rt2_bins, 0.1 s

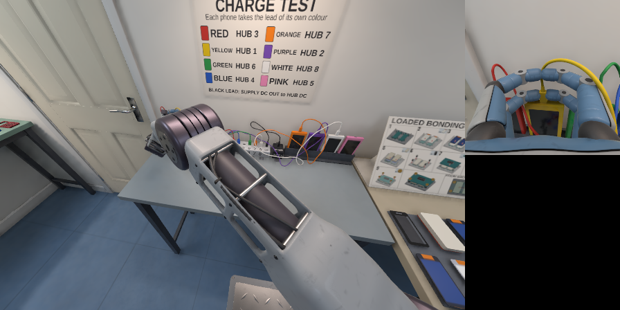R 965 598 1033, 99 11 4, 11 -99 -2, 0, tips 19 -7 131, 18 6 130, -18 11 129, -18 -11 129. Base. Head 9 42. Camera 281 202 1415, 73 11 -67, 15 -99 0

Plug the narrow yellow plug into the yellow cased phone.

0 128 128 126 128 128 128 255 128 128 128 128 128 128 128 128 128 128 128 128 128 128 128 128 128
